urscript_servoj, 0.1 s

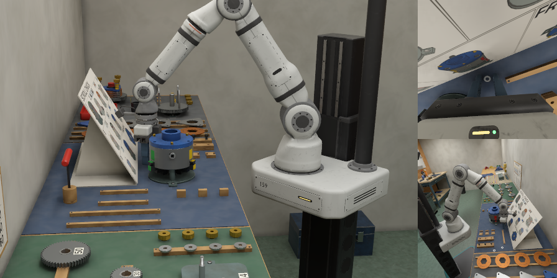R joints 46 26 115 0 39 10, 386 -342 12, 0 0 -100, -84 -55 0, 26. Torso joints 439. Base. Camera 1477 1013 611, -68 -67 -29, -71 71 1
servoj([0.8102, 0.4580, 2.0020, 0.0020, 0.6851, 0.1800])
rq_move(196)
set_torso([0.439])
set_base([0.000, 0.000, 0.0000])

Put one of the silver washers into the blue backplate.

rq_move(255)
set_base([0.000, 0.000, 0.0001])
